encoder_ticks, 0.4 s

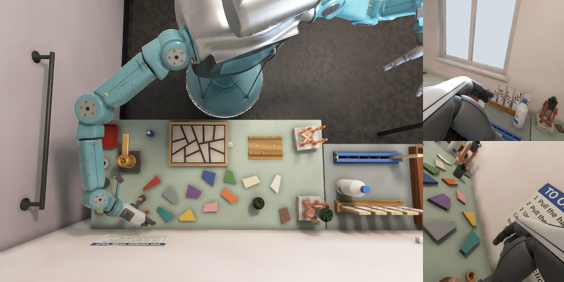R joints 56 78 -46 64 127 -52 -68, 560 -554 62, 18 7 -98, 83 53 19, 53, tips 15 -1 125, 15 91 125, 6 43 74. L joints 19 48 54 133 84 -91 58, 440 375 307, 38 -69 -62, -91 -41 -11, 96, tips 15 12 123, 21 -106 124, 4 -106 125. Torso joints 149. Base. Camera 496 -254 1111, -10 3 -99, 35 94 -1
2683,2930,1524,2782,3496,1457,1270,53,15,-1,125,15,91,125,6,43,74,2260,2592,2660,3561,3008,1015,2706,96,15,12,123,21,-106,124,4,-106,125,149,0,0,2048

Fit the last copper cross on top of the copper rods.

2721,2908,1515,2744,3435,1414,1263,28,16,16,107,17,74,108,6,43,74,2260,2592,2660,3561,3008,1015,2706,96,15,12,123,21,-106,124,4,-106,125,149,0,0,2048
